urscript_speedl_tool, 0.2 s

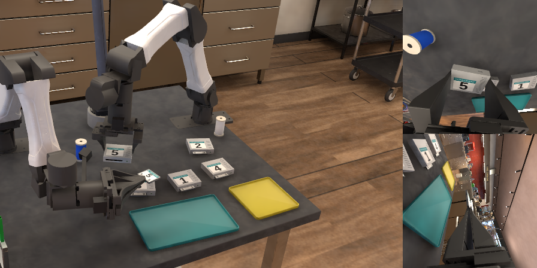R -56 737 1024, 97 0 26, -1 -100 1, 2. L -127 790 1225, 1 99 -17, 100 0 3, 69. Camera 857, 6 51 86, 99 -11 0

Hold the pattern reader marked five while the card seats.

speedl(in_tool([0.084, -0.014, 0.079, 0.03, -0.06, 0.07]), a=5) # right
rq_move(255) # right
speedl(in_tool([-0.010, 0.254, -0.068, 0.13, -0.01, 0.74]), a=5) # left
rq_move(35) # left
